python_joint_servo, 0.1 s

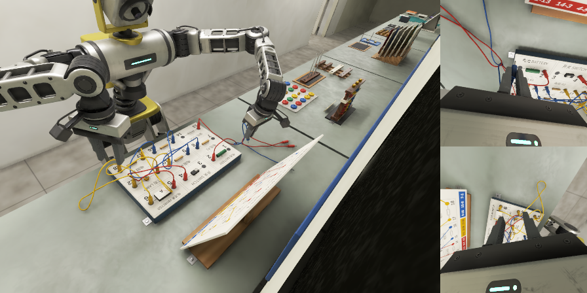R joints 116 66 -96 122 -71 100 117, 346 -259 1045, 0 -1 -100, -87 -50 0, 38. L joints 104 37 -110 87 -69 88 40, 456 199 937, -23 1 -97, -8 -100 1, 11. Torso joints 385. Base. Camera 779 -411 1470, -44 60 -67, 74 66 11
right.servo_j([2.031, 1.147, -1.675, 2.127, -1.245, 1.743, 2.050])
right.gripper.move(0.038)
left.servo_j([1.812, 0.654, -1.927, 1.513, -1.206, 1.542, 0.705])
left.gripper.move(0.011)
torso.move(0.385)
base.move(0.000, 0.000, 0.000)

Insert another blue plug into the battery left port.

right.servo_j([2.030, 1.147, -1.676, 2.128, -1.247, 1.741, 2.050])
left.servo_j([1.788, 0.566, -1.960, 1.424, -1.024, 1.678, 0.737])
left.gripper.move(0.000)
